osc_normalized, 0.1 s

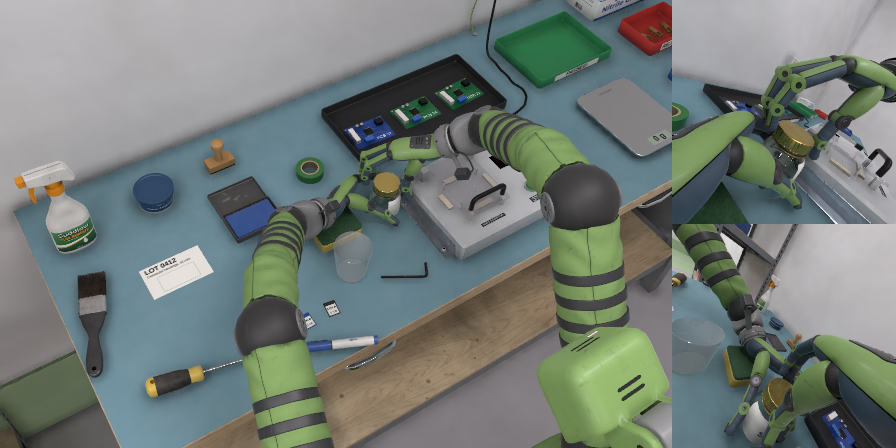R 696 -275 85, 20 22 -96, 64 71 30, 77, tips 15 -5 144, 23 87 144, 6 87 144. L 680 -276 27, -44 -77 -46, -81 56 -16, 56, tips 14 -12 149, 24 -82 144, 7 -85 146. Camera -82 369 1248, 51 -34 -79, -53 -85 3

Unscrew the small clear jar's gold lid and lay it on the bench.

[-0.001, -0.002, 0.004, -0.005, 0.011, -0.112, -0.30, 0.000, 0.000, 0.000, 0.000, 0.000, 0.000, 0.000, 0.000, 0.000, 0.000, 0.000, 0.000, 0.000, 0.000, 0.000, 0.31, 0.000, 0.000, 0.000, 0.000, 0.000, 0.000, 0.000, 0.000, 0.000]
